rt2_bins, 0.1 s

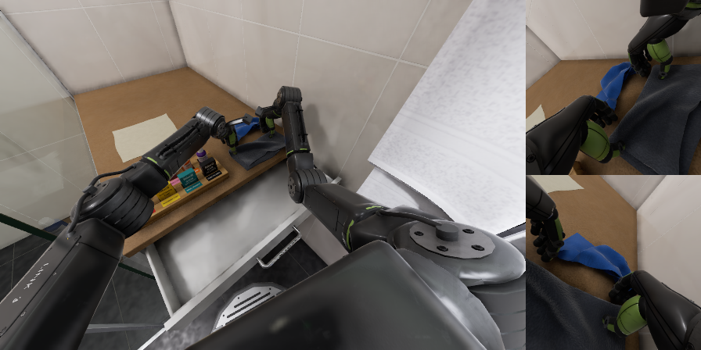R 662 -321 844, 0 -2 -100, 99 12 0, 33, tips 15 23 124, 21 71 125, 4 71 125, -12 72 121, -27 73 110. L 626 -160 848, -4 -15 -99, -95 33 -2, 38, tips 15 -21 124, 21 -74 125, 4 -74 125, -12 -74 122, -28 -76 109. Base. Head -25 50. Camera 94 -35 1315, 58 -27 -77, -42 -91 0

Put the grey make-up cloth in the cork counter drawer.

0 128 128 126 128 128 128 168 128 128 128 128 128 128 128 128 128 128 128 128 128 128 128 128 128 127 128 128 128 154 128 128 128 128 128 128 128 128 128 128 128 128 128 128 128 128 128 128 128 128
